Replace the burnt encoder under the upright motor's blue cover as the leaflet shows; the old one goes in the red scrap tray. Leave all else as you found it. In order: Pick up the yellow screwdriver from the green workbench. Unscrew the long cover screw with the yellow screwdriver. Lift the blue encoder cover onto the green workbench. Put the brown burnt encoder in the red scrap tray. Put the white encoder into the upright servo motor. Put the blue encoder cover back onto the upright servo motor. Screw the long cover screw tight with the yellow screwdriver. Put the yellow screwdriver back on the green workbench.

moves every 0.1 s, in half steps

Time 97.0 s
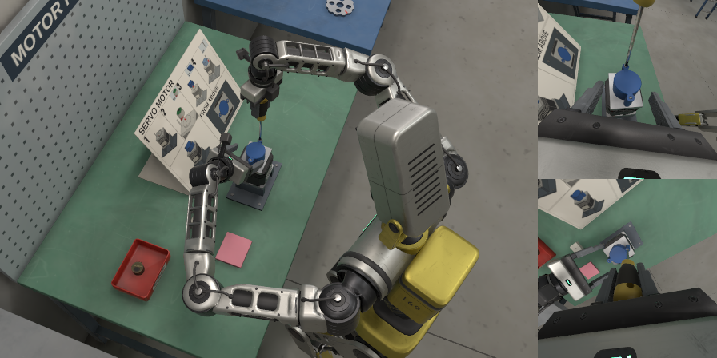C561 R504782462500600500572500570033e573748466 L497813447549557566581500441080e473791340

R501508502500622500500
R502508501500622500500
R502508501498622499500e507488498
R502508501498622499500
R500508500500622500500
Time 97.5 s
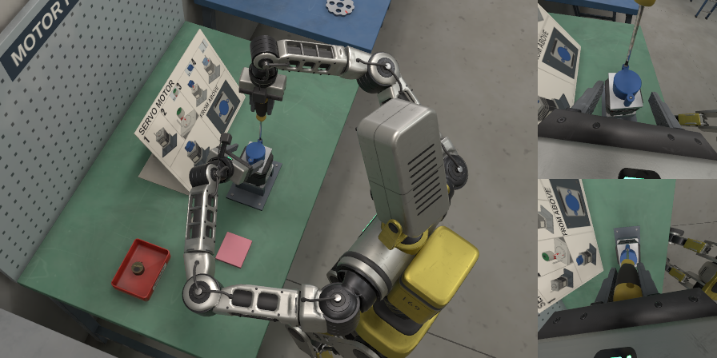C561 R504782463500600500594500467033e574745466 L497813447549557566581500441080e473791340

R501508498500622500500
R501506498500624500500
R501508498500624500500
R500508500500622500500
R498508499500622500500e506484493
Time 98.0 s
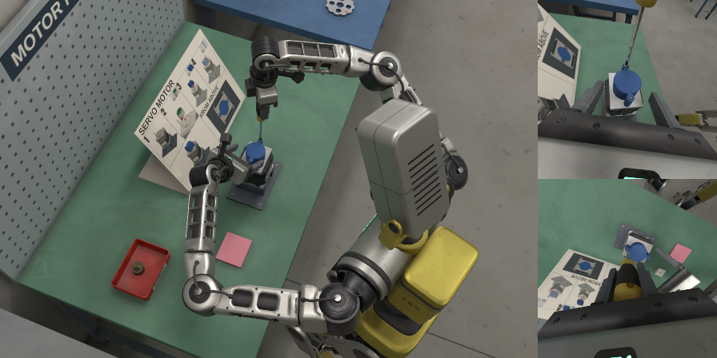C561 R505782462500600500512500401033e575743465 L497813447549557566581500441080e473791340

R499508498500622500500
R499508498500622500500
R496508499500622500500
R496508499500622500500
R496508499501624498500
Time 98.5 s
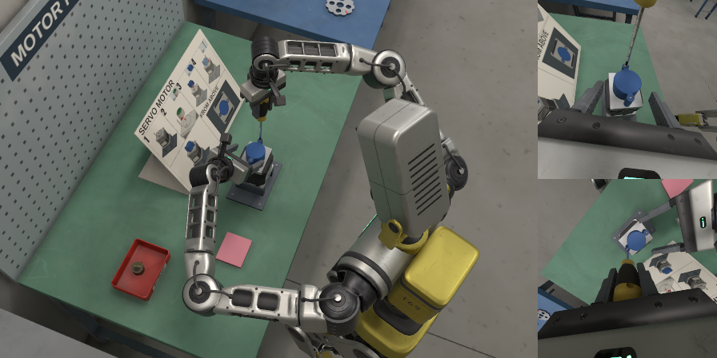C561 R505782461500600500417500445033e576739462 L497813447549557566581500441080e473791340

R496508501500624500500e500484485
R496508501500622500500e501482484
R496508501501622498500
R496508501501614498500
R498508501500574500500
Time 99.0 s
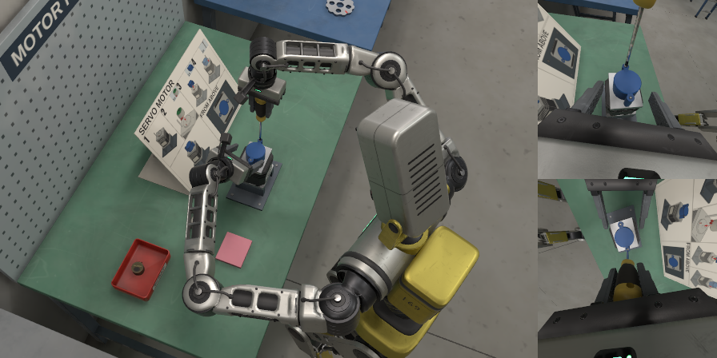C561 R504782461500600500412500548033e575735458 L496813447549557566581500441080e473791340

hold
R499508502500506500500
hold
R499506502
R500498500
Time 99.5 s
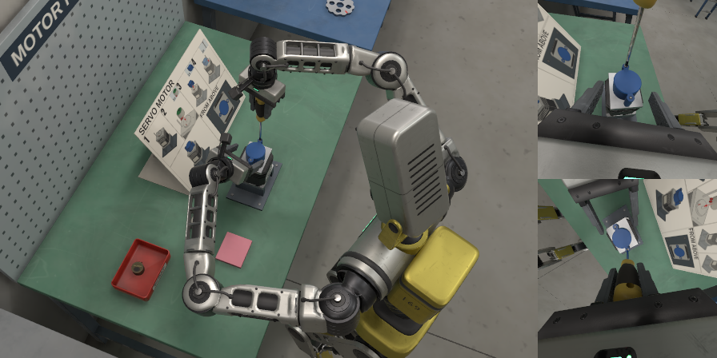C561 R504782461500600500419500559033e576734458 L496813447549557566581500441080e473791340

R500488500500492500500
R500488500500452500500
R502492499500406500500
R502500501500384500500
R504500501500380500500
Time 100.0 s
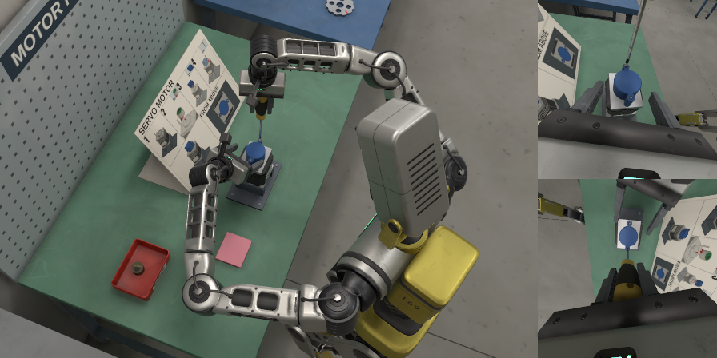C561 R504781461500600500400500495033e575736460 L496813448549557566581499441080e473791340

R504500501500380500500
R502498501500380500500
R501500502500380500500e500508506
R501500502500380500500
R501500502499380502500
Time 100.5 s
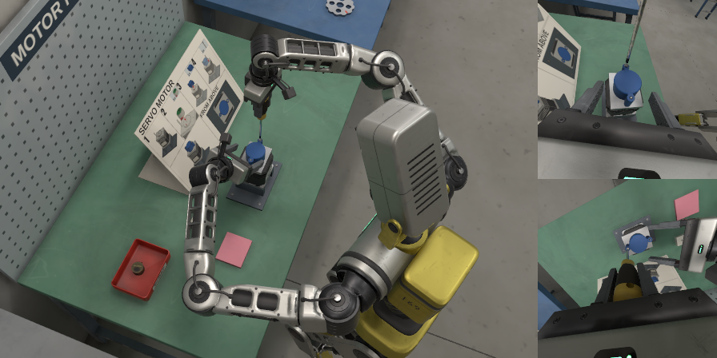C561 R505781462500600500460500408033e575739462 L496813447549557566581500441080e473791340

R501500502499380502500
R499500504500380500500
R499500502500378500500
R498500501500378500500
R499500502500380500500
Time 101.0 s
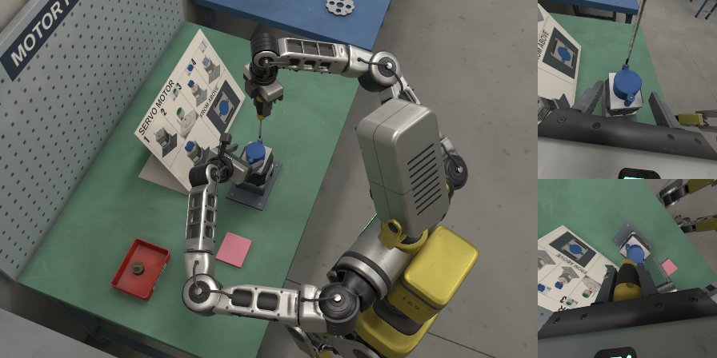C561 R505781462500600500565500424033e575744465 L496813448549557566581499441080e473791340

R498500501500380500500e496506501
R496500501500380500500
R496500499500380500500
R498500499500380500500
R498498499500378500500
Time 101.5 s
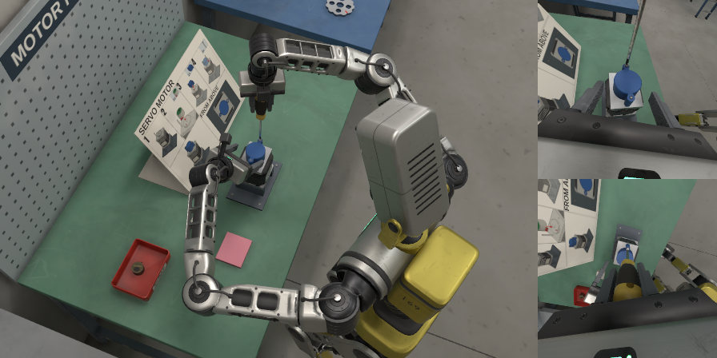C561 R504781463500600500597500523033e573746465 L496813448549557566581499441080e473791340

R498500499500378500500
R499500498500380500500
R499502498500388500500
R499510498500428500500
R500518500500482500500
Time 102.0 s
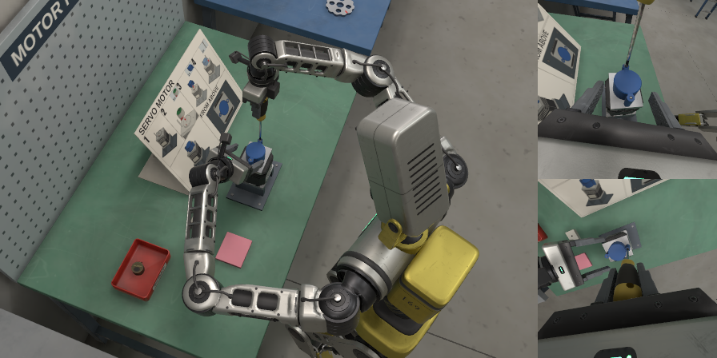C561 R503782462500600500545500589033e572749466 L496813447549557566581499441080e473791340

R501512502500546500500
R501508502500594500500e506492500
R501508502500616500500e506490500
R501508502500622500500e506490500
R501508502500622500500
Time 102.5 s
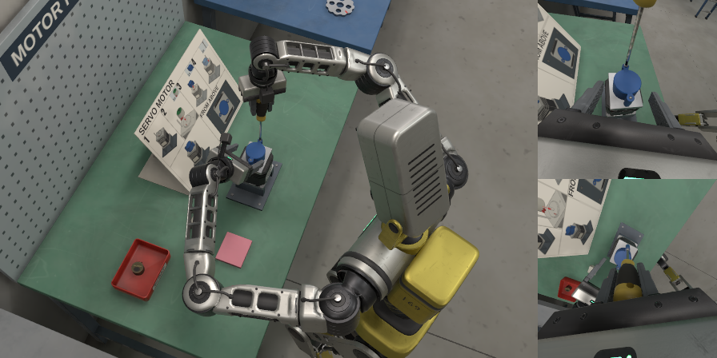C561 R504782462500600500598500522033e573747466 L497813447549557566581500441080e473791340

R501506502498622499500
R502508501500622500500
R500508500500624500500
R501506498500624500500
R500506500500622500500e505486495
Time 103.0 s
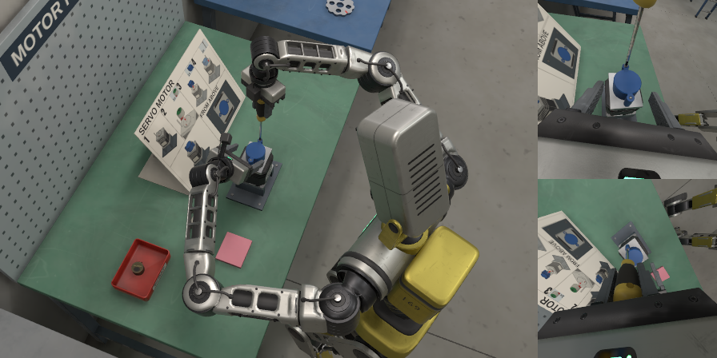C561 R505782462500600500563500422033e574745466 L496813447549557566581500441080e473791340

R501506498500622500500
R501508498500622500500
R499508498500622500500
R499508498500622500500
R498508499500624500500e503484490
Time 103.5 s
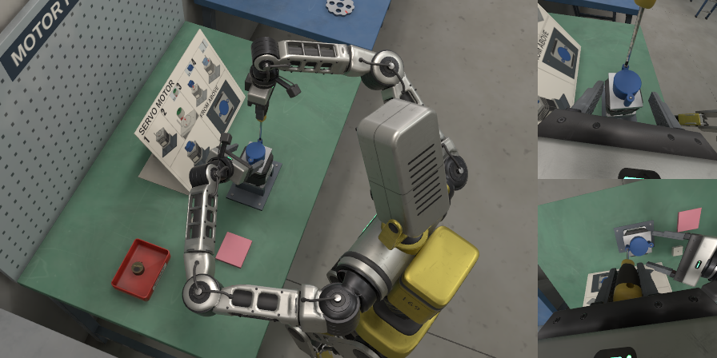C561 R505782462500600500458500409033e576742464 L497813447549557566581500441080e473791340

R496508499500624500500e503482488
R496508499500622500500e501484488
R496508499500622500500
R496508501500622500500
R496508501500622500500
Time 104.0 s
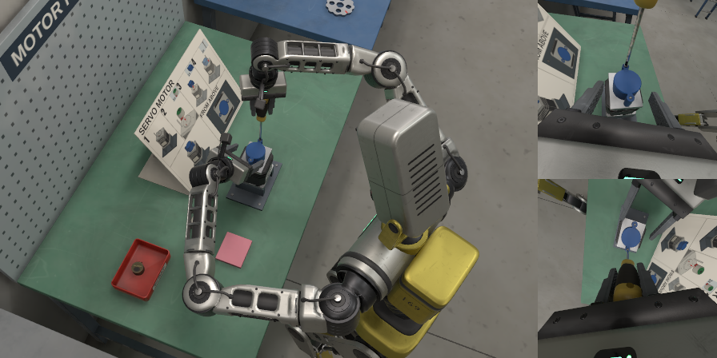C561 R504782461500600500400500497033e576737461 L497813447549557566581500441080e473791340

R496508501501622498500
R496508501501614498500
R498508501500574500500
R499508502500530500500
hold
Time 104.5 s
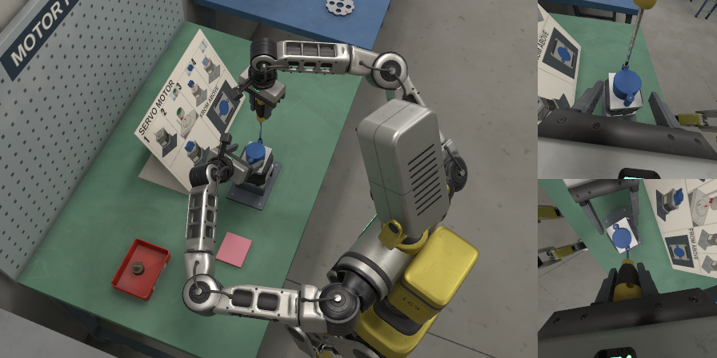C561 R504782461500600500419500559033e576735458 L497813447549557566581500441080e473791340

hold
R500498500
R500488500500492500500
R500488500500452500500
R502494501500406500500
R502500501500384500500e501508511
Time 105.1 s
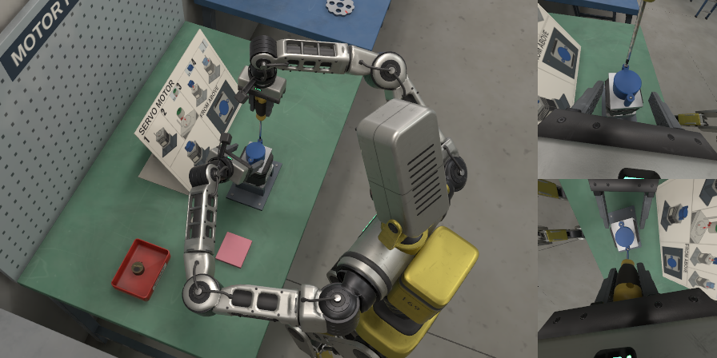C561 R504781461500600500404500527033e575736459 L496813447549557566581500441080e473791340

R504498501500380500500
R504498501502380501500
R501500502500380500500
R501500502500380500500
R501500502500380500500
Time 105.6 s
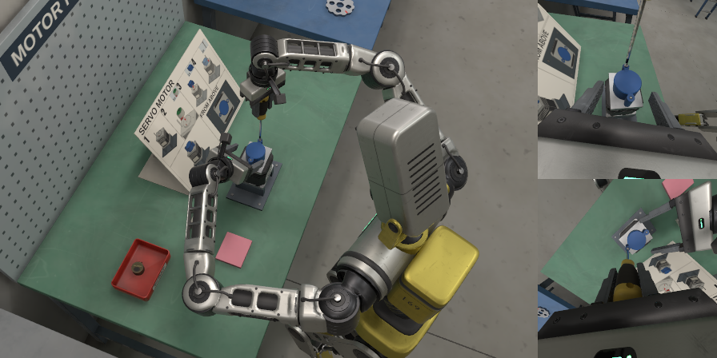C561 R505781462500600500432500426033e575739462 L496813448549557566581499441080e473791340

R501500502500380500500
R499500502500380500500
R499500502500380500500e499508504
R499500502500380500500
R499498502500378500500
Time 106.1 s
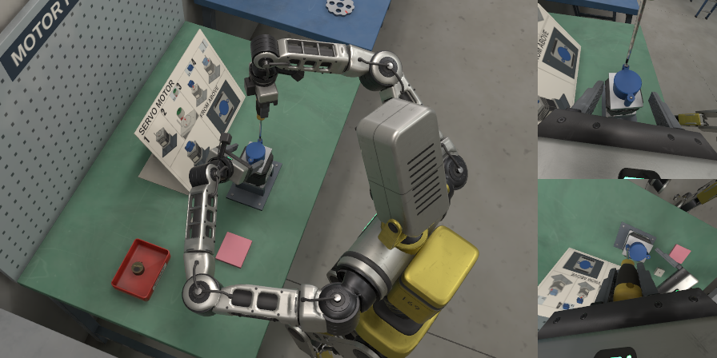C561 R505781462500600500536500407033e575743464 L496813447549557566581499441080e473791340

R498500501500378500500
R498500501500380500500
R498500501500380500500
R498500501500380500500
R498500499500380500500
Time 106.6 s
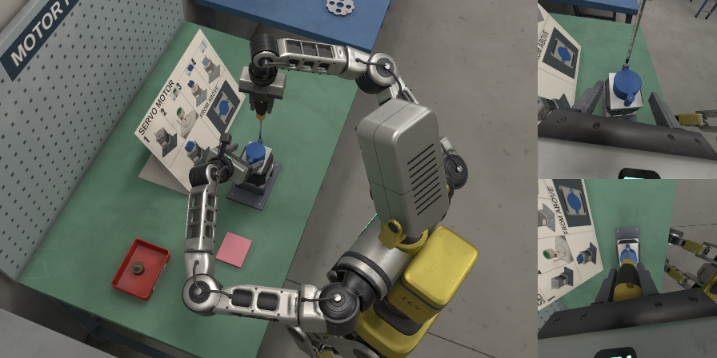C561 R504781463500600500600500491033e573746466 L496813447549557566581500441080e473791340

R496500499500380500500e494504498
R497500497500378500500
R499500498500378500500
R499502498501388498500
R499508498500430500500
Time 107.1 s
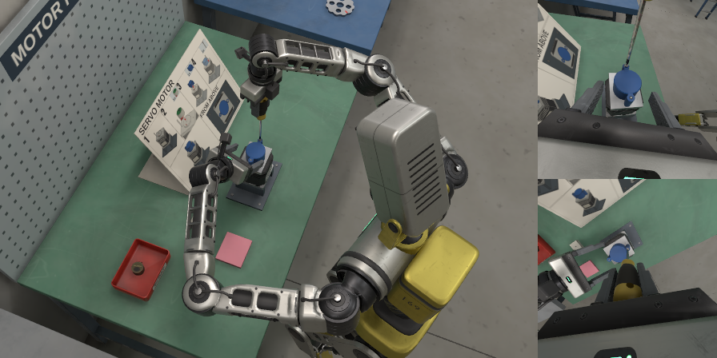C561 R504781462500600500554500584033e572748466 L496813448549557566581499441080e473791340

R500516500500482500500
R501514502500544500500
R501508502500594500500
R501508502500616500500
R501508502500622500500e506490500
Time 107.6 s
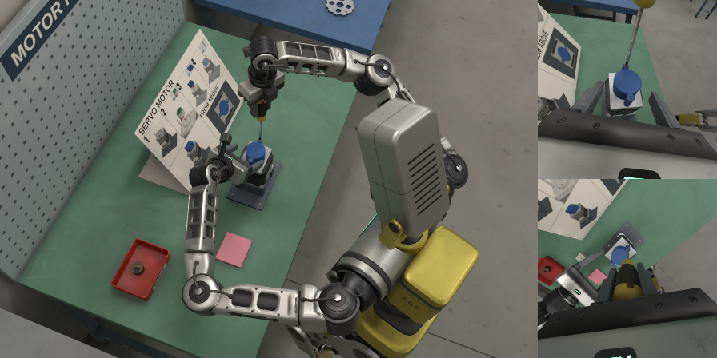C561 R504783462500600500585500553033e573749466 L496813447549557566581500441080e473791340

R501506502500622500500e507488498
R502506501500622500500
R502506501500622500500
R502508501500624500500
R500506500498624499500
